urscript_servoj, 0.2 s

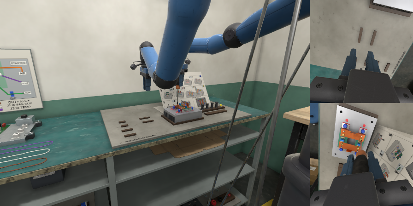R joints -34 62 32 0 -93 -105, 621 155 233, 0 0 -100, 65 76 0, 30. L joints 15 29 90 0 -115 -81, 583 350 217, 7 1 -100, -92 -40 -7, 24. Torso joints 832. Base. Camera -311 332 386, 96 -3 -28, -3 -100 -1
servoj([-0.6012, 1.0734, 0.5532, -0.0011, -1.6249, -1.8364]) # right
rq_move(174) # right
servoj([0.2627, 0.5086, 1.5700, 0.0049, -2.0061, -1.4223]) # left
rq_move(190) # left
set_torso([0.832])
set_base([0.000, 0.000, 0.0000])

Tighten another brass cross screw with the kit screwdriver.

servoj([-0.6013, 1.0696, 0.5451, -0.0007, -1.6134, -1.8537]) # right
rq_move(200) # right
